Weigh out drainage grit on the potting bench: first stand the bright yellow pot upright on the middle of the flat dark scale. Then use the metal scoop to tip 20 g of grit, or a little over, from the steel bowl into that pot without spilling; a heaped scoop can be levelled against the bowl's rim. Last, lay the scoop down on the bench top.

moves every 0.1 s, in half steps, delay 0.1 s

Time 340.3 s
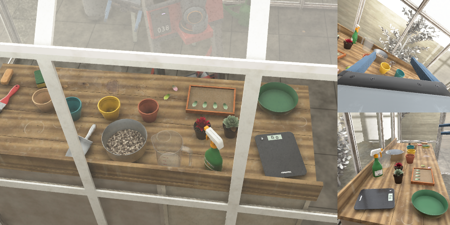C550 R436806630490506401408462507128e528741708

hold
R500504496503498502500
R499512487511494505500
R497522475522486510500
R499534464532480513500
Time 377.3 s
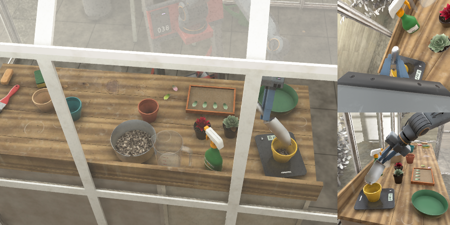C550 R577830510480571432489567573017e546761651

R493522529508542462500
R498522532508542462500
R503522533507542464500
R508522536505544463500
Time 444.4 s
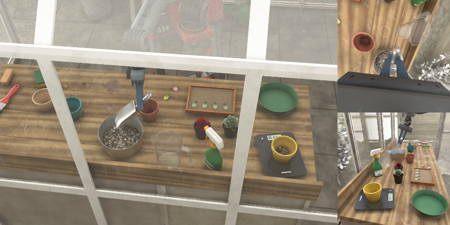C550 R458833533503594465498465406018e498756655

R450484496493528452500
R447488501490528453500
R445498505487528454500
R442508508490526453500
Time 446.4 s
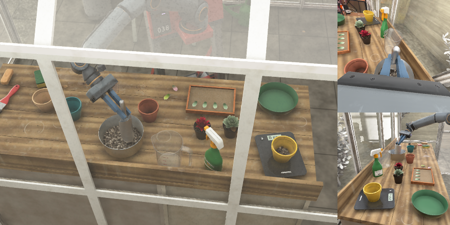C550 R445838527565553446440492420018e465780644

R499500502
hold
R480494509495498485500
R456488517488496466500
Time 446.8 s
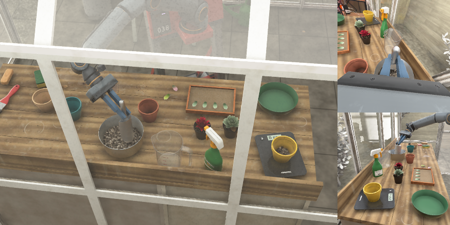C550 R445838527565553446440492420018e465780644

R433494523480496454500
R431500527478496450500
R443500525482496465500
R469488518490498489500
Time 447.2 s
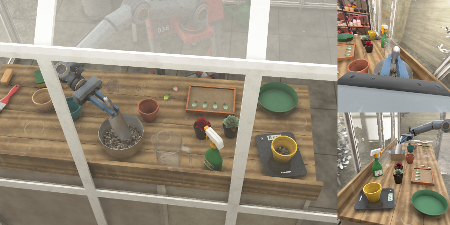C550 R433837531578526443441500419018e451795643

R505474510500502519500
R528470501506506542500
R546466499510508554500
R547474497514510556500
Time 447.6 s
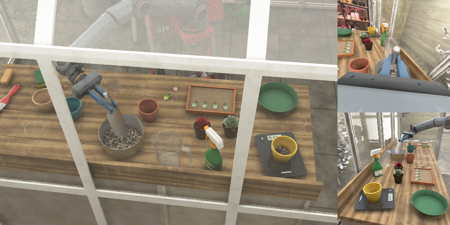C550 R433832534573536442441490420018e453790645

R548482495512510555500
R549488494511508557500
R548498493512500555500
R551504490510492554500
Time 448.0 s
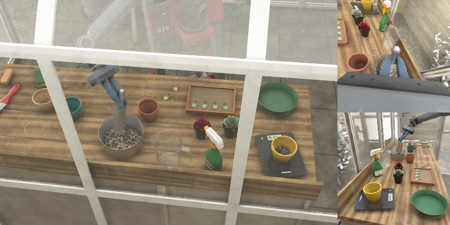C550 R442830533551563441442475422018e473767653

R553512491510486554500
R552516498506484554500
R546524503503484554500
R545528508501484553500
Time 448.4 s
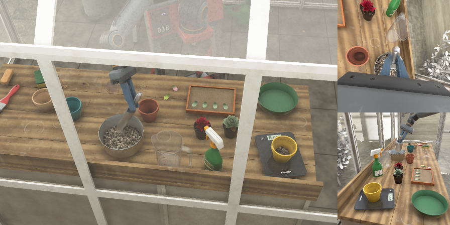C550 R453833531526582450462461416018e488758656

R537526509504480550500
R528522508507474548500
R518518509510468547500
R515518514510468547500
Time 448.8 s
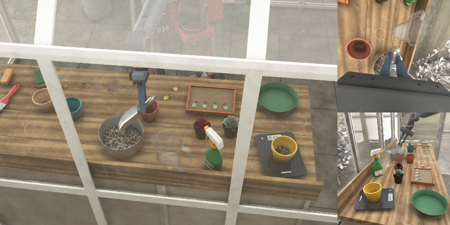C550 R461839533498589455498455411018e499753661

R506520520507468545500
R504522524502466544500
R499520528497468546500
R500516529492470545500
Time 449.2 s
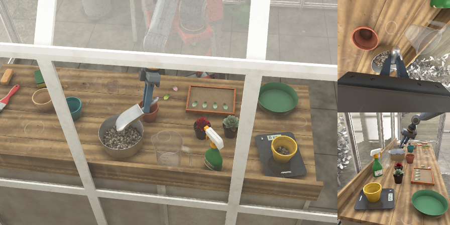C550 R462844538479587455534463414018e505750664

R499512528488474540500
R496512524489476536500
R496508517491482525500
R496506509495488516500
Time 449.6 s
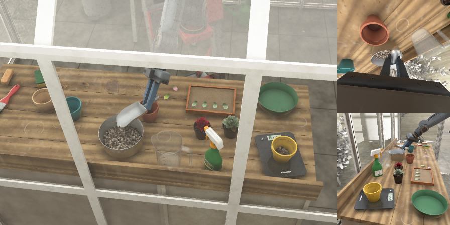C550 R462846543465574443560470425018e510746674

R497502505497494508500
hold
hold
hold
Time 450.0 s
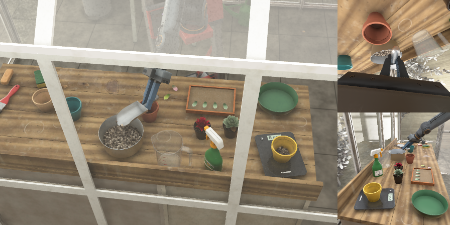C550 R461847544464571440564472428018e510745676

R500500500499500502500
hold
R500498500501502498500
R502492497504506493500
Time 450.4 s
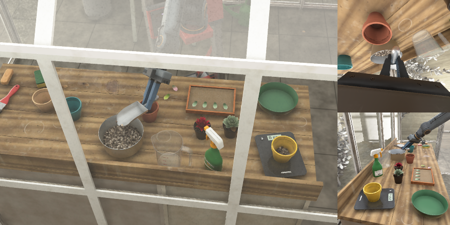C550 R461847544464571440564472428018e510745675

R505486492508512488500
R507478485511520479500
R507472478515524469500
R505470474515528462500
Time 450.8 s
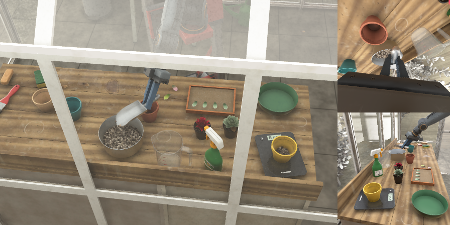C550 R462844542467580449551470419018e510746673

R501468472515530458500
R493466470513532454500
R485470471509532453500
R476472475506532454500
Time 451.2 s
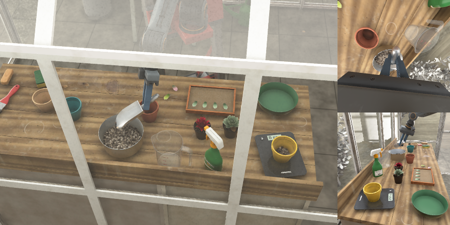C550 R462837536485592465521468408018e505752661

R469474478502530453500
R464478482499530454500
R458480487495530452500
R454486494493530452500
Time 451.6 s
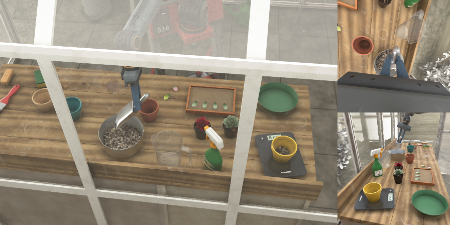C550 R456831531511594467488468406018e494760651

R446490499491530451500
R445498505488528452500
R441508507488524452500
R435518508495518449500
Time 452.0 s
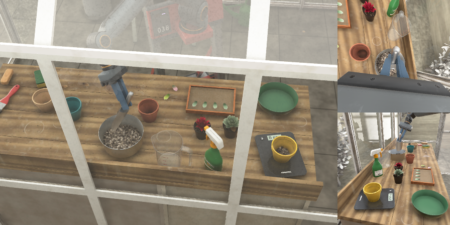C550 R445830531535582455457472414018e481765649

R431530503501512451500
R436538504502510453500
R448544502498508458500
R475548498498504470500
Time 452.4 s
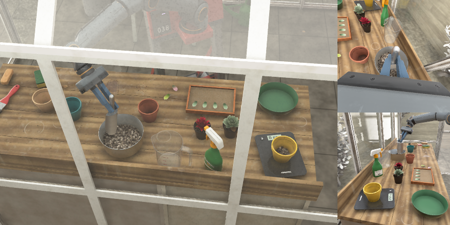C550 R431836532557566451442490419018e463780645

R500544493498502482500
R525526487498500492500
R536510485499500497500
R540502486501500498500
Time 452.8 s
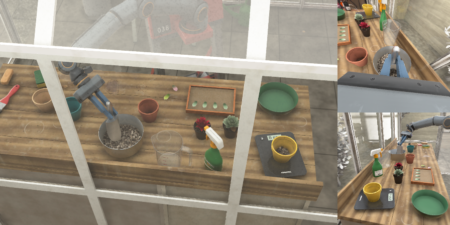C550 R432843530564557449440496420018e457789643

R531502489499500497500
hold
R506500499
hold
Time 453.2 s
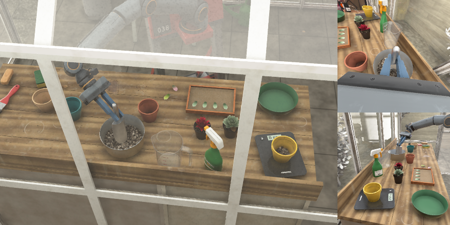C550 R437844529565557449440496420018e460786642

hold
hold
hold
hold
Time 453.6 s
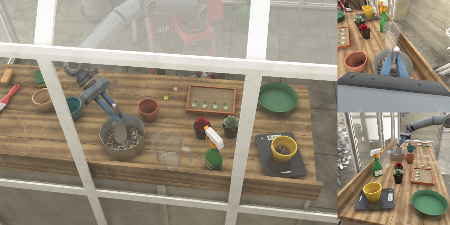C550 R437844529565557449440496420018e460786642

R501500498
hold
hold
hold
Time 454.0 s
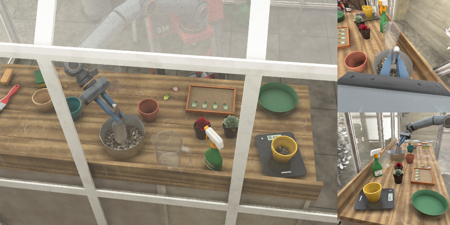C550 R437844528565557449440496420018e460786642

hold
hold
hold
hold
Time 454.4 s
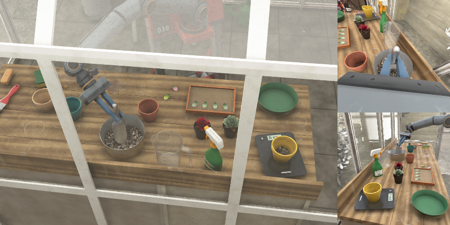C550 R437844528565557449440496420018e460786642

hold
hold
hold
hold
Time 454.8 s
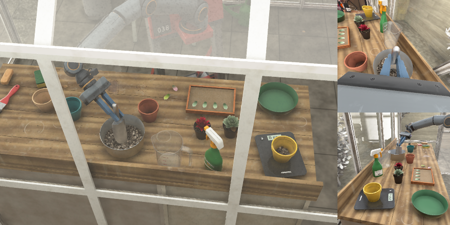C550 R437844528565557449440496420018e460786642

R515500495501500503500
R531500489503500507500
R542500487503500509500
R545500486503500509500
